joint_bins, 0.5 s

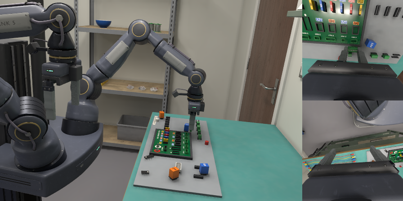R joints -35 -26 -11 115 -23 99 24, 219 -261 282, 0 0 -100, 0 100 0, 110. L joints 1 37 -5 84 -20 58 11, 532 276 66, 0 0 -100, -10 100 0, 29. Torso joints 501. Base. Camera 570 -862 526, -19 93 -30, 97 22 7

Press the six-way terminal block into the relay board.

128 128 128 128 128 128 128 255 101 135 129 139 126 120 161 3 128 128 128 128
